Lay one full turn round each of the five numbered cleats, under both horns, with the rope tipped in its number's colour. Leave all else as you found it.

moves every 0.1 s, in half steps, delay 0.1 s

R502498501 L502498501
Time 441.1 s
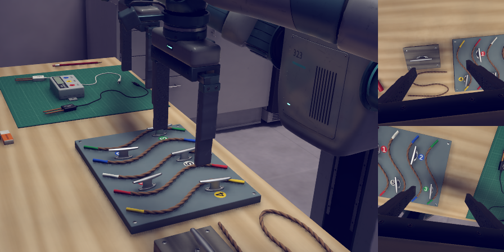C524 R473600540500600500449500586128e461548623 L501591434500600500449500586128e578537401

B500501494
B501503479
B501505461
B502507447
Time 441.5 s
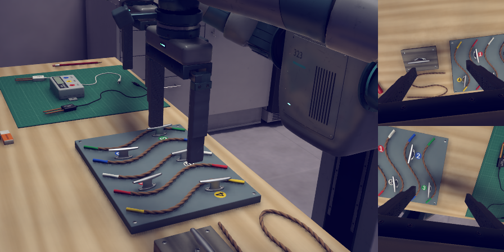C524 R473600544500600500453500588128e463548626 L497591437500600500453500588128e575537401

B502508442
B502508446
B501506458
B501503475
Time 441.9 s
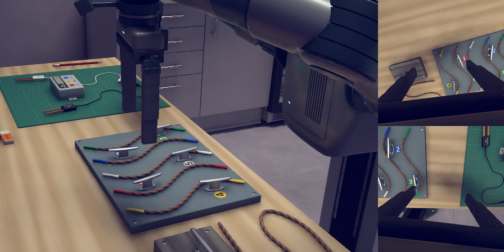C524 R475600562500600500467500594128e478548644 L481591452500600500467500594128e553536404

hold
hold
hold
hold
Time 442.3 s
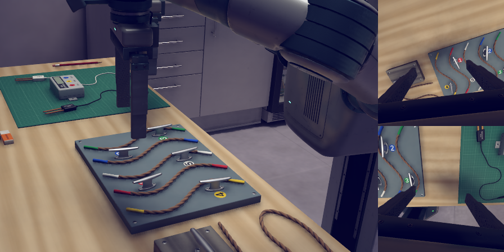C524 R475600565500600500470500595128e482548648 L479591455500600500470500595128e547536406

R506498494500502500497 L504498501499502502497
R509498482500504500487 L504498501499502502487
R513498462500508500500 L511498504499506504500
R515498441500510500488 L519498507499508504490
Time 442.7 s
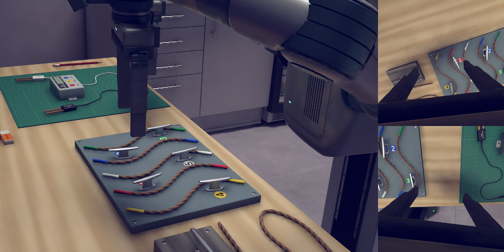C524 R476600563500600500471500596115e482547647 L479591455500600500471500596115e547536405

R511498423500514500500 L533500514500510506500
R504498410500516500489e472474411 L547500523499510508489
R493498400500516500500e472474401 L560502534499510508500
R486496391499516502489e473476393 L572502543497510508489
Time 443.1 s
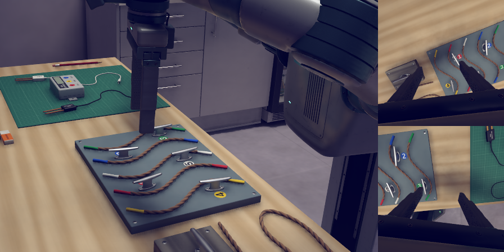C524 R477600550501600500479500598092e477544636 L484591458495600499476500597094e550536403

R478496384499516502500e473484384 L580502550498512506500
R472498377499516502488e477488379 L585504558500512506490
R469498372499516502500e482490372 L590504564500512506500
R469496368497516501489e488492368 L591506571500510506489
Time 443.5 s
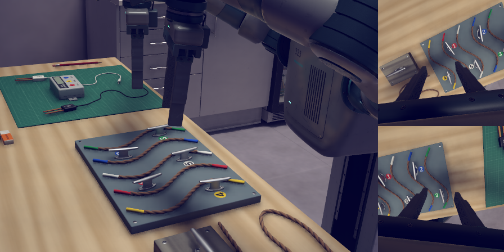C524 R473600529500600501489499599069e473540616 L498592467490600498483500598073e555534401

R472494365497518501500 L590506575500510506500
R474496363497518501489 L585508577501512504489e500470519
R480496361499516502500 L578510579501512504500e492468527
R486496361499516502488 L569510575501512504490e486466533
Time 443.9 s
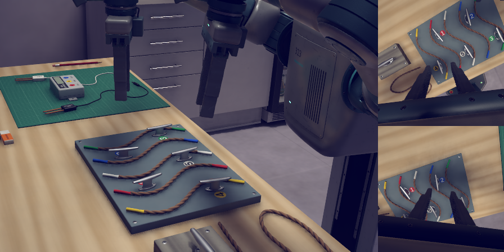C524 R468599506501600501499499600047e472538593 L513593479486599498489501599051e557529403

R498494363499516502500 L557510573500510506500
R509494367497516503490 L545510571502510507490
R521494376497516503500 L528512565502512505500
R527494389497514503497 L515512554501510504497
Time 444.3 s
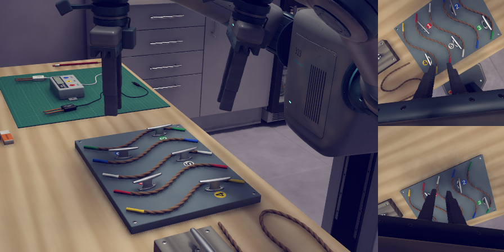C524 R467599482501600501509499600025e476539568 L522595491481598499495500600031e555523410

R528494416497512501500 L505510540501508503500
R522494444 L501506528501506503500
R514494473497504501500 L498502516
hold
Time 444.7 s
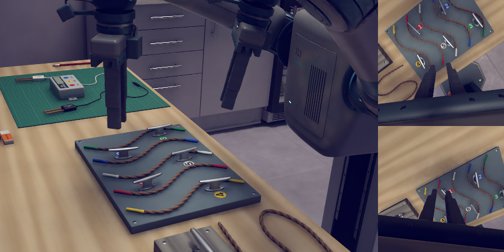C524 R471598467501600501515499599022e482540552 L523597497479598500500500600028e550521415

hold
hold
hold
hold
hold
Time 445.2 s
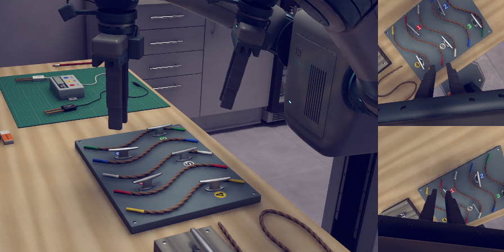C524 R472598466500600500516500599022e482540550 L523597498479598500501500600028e549521415

R502496507 L502498505
hold
hold
L503498503
hold
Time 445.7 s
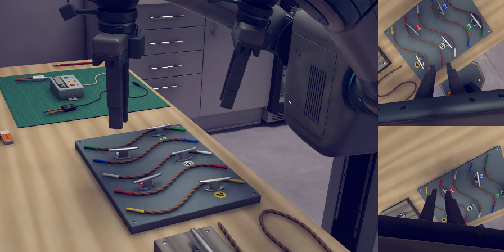C524 R472598467500600500516500599022e482539551 L523597498479598500501500600028e549521415

hold
R501502503 L501502503
R501512503e504512495 L501512503e502512501
R501530503e503528497 L501530503e502528501
R503546503e501546496 L501546503e500546500
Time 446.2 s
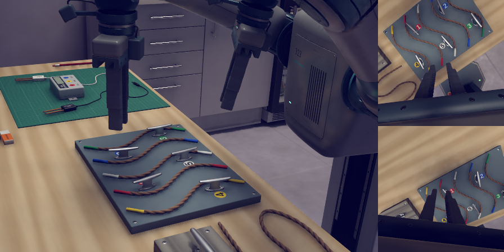C524 R472599467500600500516500599022e482540551 L523599498480598500501500600028e549521415

R503556503e499556497 L501556503e494556500
R501554503e499558497 L501556503e494556498
R501550503e499554497 L501552503e496554499
R501546503e499552496 L501546503e498552499
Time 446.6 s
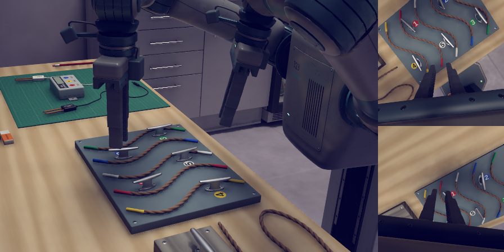C524 R472609467500600500516500599022e482548551 L523608498480598500501500600028e549529416

R503544503e501552496 L501544503e498552499
R501548503e499554497 L501548503e496554499
R501546503e501552496 L501546503e498552499
R501548503e499552497 L501548503e498554499
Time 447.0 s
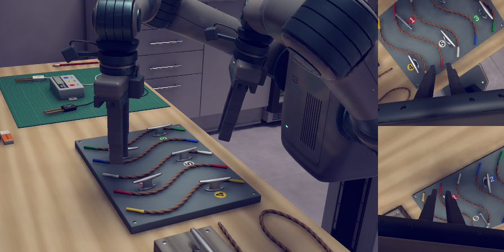C524 R472617467500600500516500599022e482556551 L523617498479598500501500600028e549537416

R501542503e501550496 L501542503e501552498
R503532503e504544495 L501532503e504546499
Re504528495 Le504528499
hold
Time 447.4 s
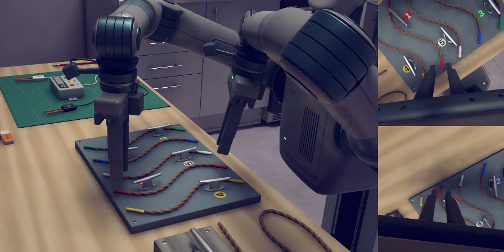C524 R472625467500600500516500599022e483564551 L523624498480598500501500600028e550546415

hold
hold
hold
R499520502 L499522502
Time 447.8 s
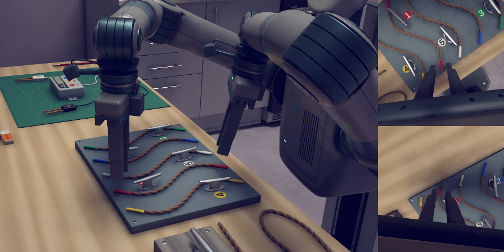C524 R472625467500600500516500599022e483566551 L523624498479598500501500600028e550547416

R499540502 L499540504499498502500
R499552502 L499552504
R499546502 L499546502
R501532503 L501532503
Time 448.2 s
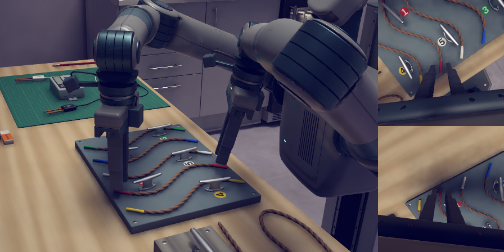C524 R472631467500600500516500599022e481568551 L523631498479598500500500600028e547549416

R503518503 L501520503
R503508503
hold
L501500503
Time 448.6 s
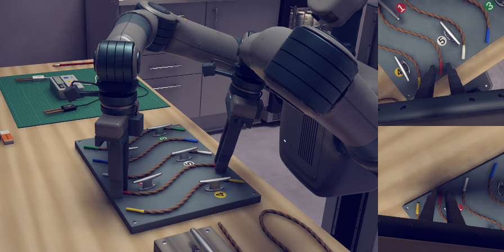C524 R472635467500600500516500599022e480571551 L523634498479598500500500600028e545551416

R502498501500500500478 L501500503500500500472
hold
hold
hold
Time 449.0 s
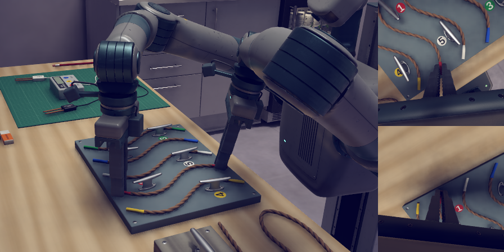C524 R472635466500600500516500599006e480571551 L523635498479598500500500600007e545551416

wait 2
R500496506499508502500 L502498501
R498494512499518502500 L502498501498498499500
R496490524500538500500 L504498501498494499500
R494488534500556500500 L503498503500492500500
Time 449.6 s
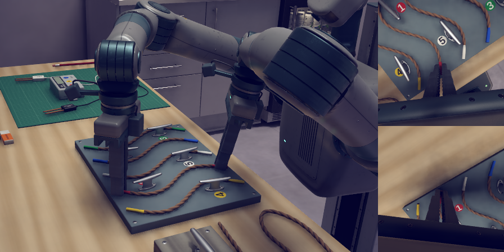C524 R472635467499600500522500597006e480570552 L523635498479598500499500600007e545551416

R500486549500580500500 L503498503500488500500
R506488555500600500500e496462552 L505498504500486500500e504488508
R519490560500614500500 L506498502500482500500
R526492558500622500500 L503498503499482502500
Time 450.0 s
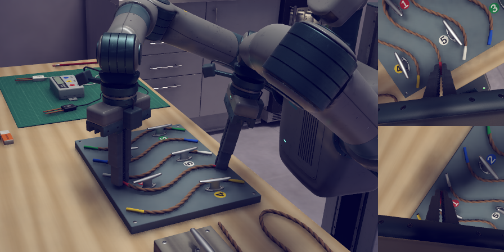C524 R471633475499600500566500575006e479566559 L523635498479598498492500600007e545550418

R536496553500624500500 L504498501499480502500
R543498545499622497500e518446538 L502498501500480500500
R550498539501620498500e526444528 L502498501500480500500
R555496530500620500500 L499498502500480500500
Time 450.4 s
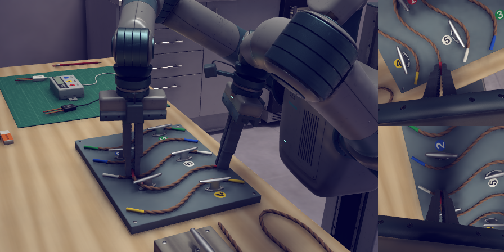C524 R478633484500600500599500511006e481556568 L523634498479598496480500598007e545547420

R560496522500618500500 L497498501499480504500
R564496512500614500500 L494498500498478506500
R566496500500610500500e551444482 L489498496497478509500
R566496487500608500500e561444467 L485498495496478511500
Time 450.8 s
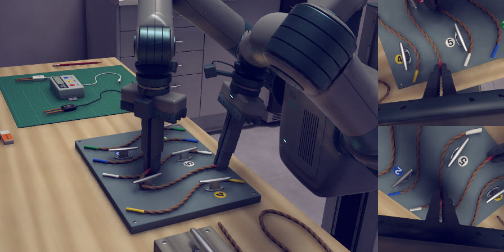C524 R488632487500600500583500444006e488546570 L523634498478597492468500595007e545545422

R561496473500604500500e566450453 L481496493494478511500
R555496460500602500500e565460443 L481496493495480509500
R542496447500598500500e562472433 L477496492495484507500
R532498439498596499500e560482428 L476498491498490506500
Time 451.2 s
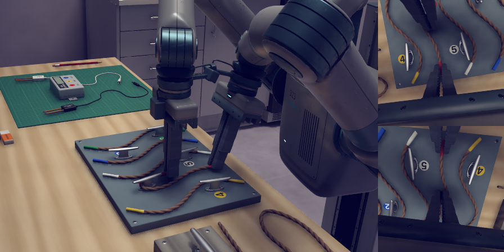C524 R498632482500600500534500406006e499536563 L519634497474596486456501590007e544542426

R518498432498592499500 L472498490499492504500
R509498427498588499500e538512429 L469496487
R495498426498584499500e516530431 L464494483500496500500
R479500427498582499500e492548440 L460494481
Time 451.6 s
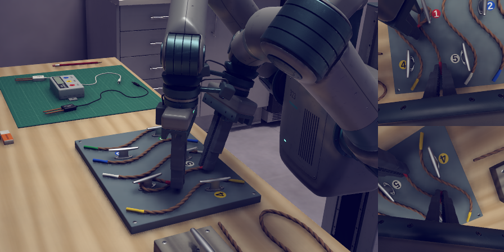C524 R500632468500600501473501404006e510535548 L513634494473595485452500587007e544543425

R462500433498580499500e471562449 L459494483500496500500
R449500441499576502500e460572458 L460494488499494502500
R435500456499574502500e459570466 L458492493499492502500
R429500468499572502500e463564472 L456490499499492502500
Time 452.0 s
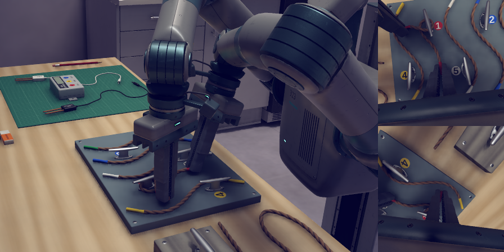C524 R494632458501600501436501423006e506543541 L507633491474595484449500586007e544545423

R421502484497570501500 L456492503499490502500
R418502496497566501500 L459494509499488502500
R421502508499560502500 L461496514500486500500
R430502517499552502500 L465496515500484500500e479498529
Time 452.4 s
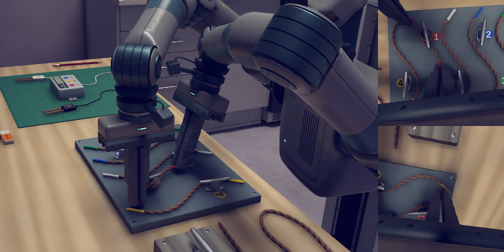C524 R480633455501600500410501456006e501552537 L499632492474595482444500583007e541546425

R443504522499542502500 L470496513500486500500
R454504522499532504500 L477498511499488502500
R468502518499522502500 L484498509499492502500
R476500513499514502500 L491498507501494503500
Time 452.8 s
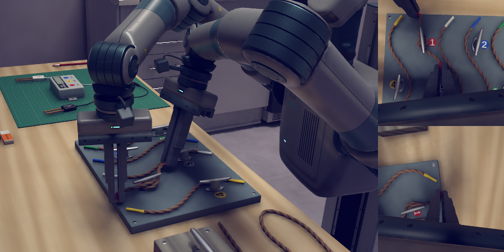C524 R471634459501600500402501480006e499554538 L494632493476595480437501578007e538545430

L506498502502500501500
R488498504 L525500496500504500500
R490498503 L543502486500508500500
R494498504 L553504476500510500500
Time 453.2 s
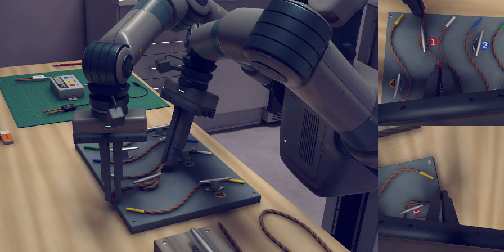C524 R470634460502600501401502485007e498554538 L495632493476595480436500577007e538545430

R498498506 L551508471500510500500
R500498506 L540512472501508498500e526508463
L526510482
hold
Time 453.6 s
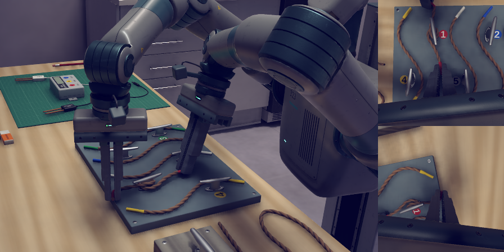C524 R470634461501600500401501485006e498553540 L503634488474595482441500581007e543546423

hold
hold
R501498503499498502500
hold
hold
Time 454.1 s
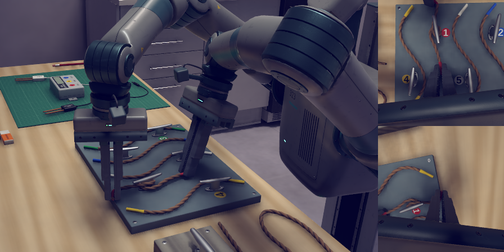C524 R470634461501600500401501485006e498553540 L504634487475595482441500581007e544546422

R499498502499498502539 L501500503500500500525
hold
hold
hold
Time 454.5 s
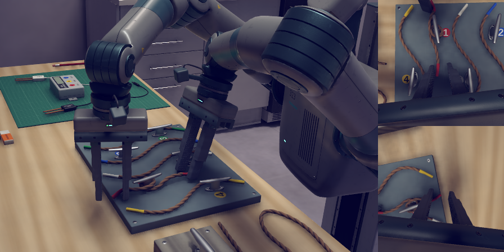C524 R469634461500600500401500485045e498553540 L504634487475595482441500581032e544546422

R503494503 L501494503
R503480503 L501480503
R502464505500498500500 L501462503
R500452506500486500500 L502450507500502500500
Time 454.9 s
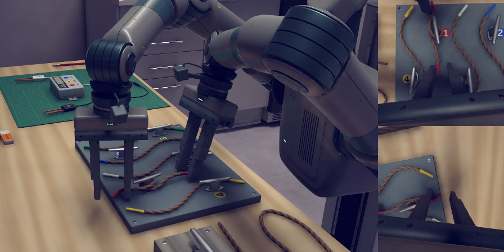C524 R470633461500600500401500484045e499552540 L504633487475595482441500581032e544546422

R498452512500470500500 L502446511500504500500
R494464521500438500500 L501458522500510500500
R491478531500410500500 L501472532501514498500e497488516
R488486538500382500500 L503484544501516498500
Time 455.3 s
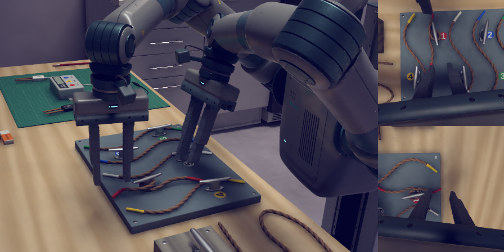C524 R469625463500600500408500462045e498550542 L504625489474595483444500583032e547543422

R485488541500368500500 L504488548501518496500
R485488541500360500500 L503488550501520496500
R485488541501358498500 L504490548501520496500
R485490541500358500500 L504490548501520498500
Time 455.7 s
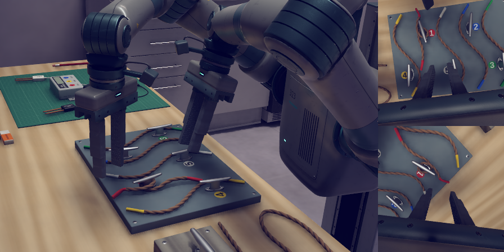C524 R466623469500600500462500407045e492552550 L505623497475596486454500589032e545541426

R485492543500358500500 L504492548501520498500
R486494544500358500500e466524541 L503494550501520496500e480500525
R486496544500358500477e467526539 L505496551501520496496
R486496544500358500500e469524538 L503498550501520496500
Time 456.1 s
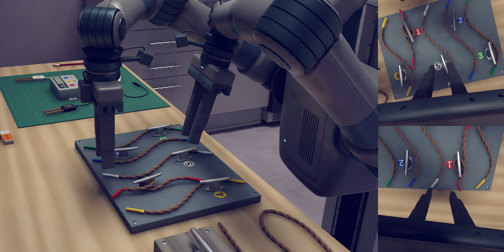C524 R463622476500600500545500411045e485556558 L505622505475596490465501594029e542541431

R485498543500358500500 L505498551503520497500
R486500544500356500500 L503500550503520497500
R485502543500356500500 L504504548501522496500
R485504541502358501500 L504506548501522498500
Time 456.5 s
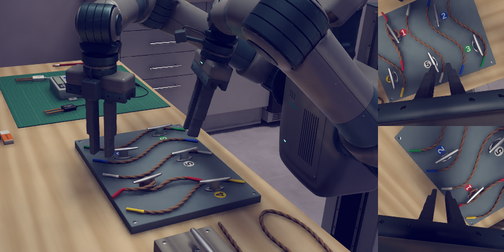C524 R461622484500600500597500477022e479560566 L506622514476597494476500597028e538541436

R485506541502358501500 L506506549501520498500
R487508542502358501500 L506508549501520498500
R487508542501358498500e476534536 L505508546501520496500
R488508540501366498500 L503510546501520496500
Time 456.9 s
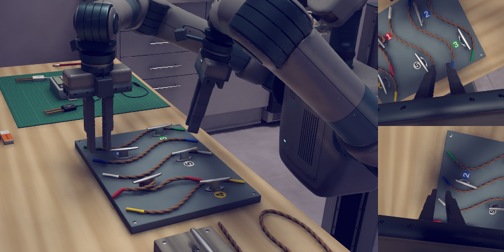C524 R458624491499600500581500559022e474566573 L506623522477597497489500599028e533542441

R487508536500378500500 L504508542501516496500e478508526
R492506527500406500500 L504506531501512498500
R495504520500436500500 L503504520500508500500
R499502510502466501500 L502502511500506500500
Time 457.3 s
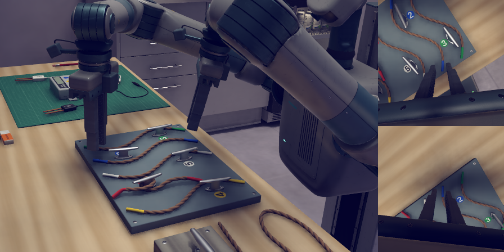C524 R456625497500600499526501597022e471571579 L507625529479598499498500600028e530543446

hold
R502498501
R503498499500500500500
hold
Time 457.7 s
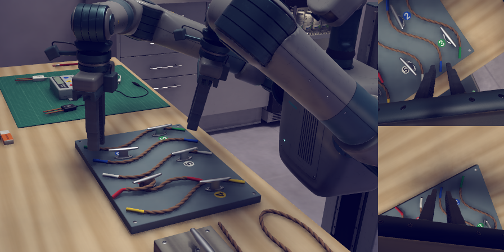C524 R455625497500600500516500599022e470572580 L507625530479598500500500600028e529544447

R502498501
hold
L503498499
hold
L503498499
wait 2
R504516499 L501518498
R506534500 L501536498
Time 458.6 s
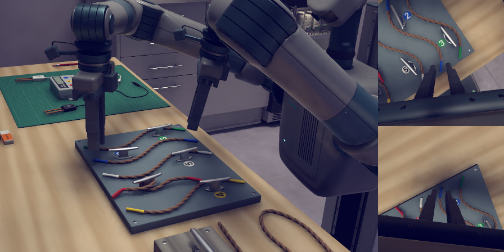C524 R455626498500600500516500599022e470572580 L507625529479598500500500600028e529544447

R504546501 L501548498
R502542501 L500542500
R502530501 L502530501
R504520501 L502520501
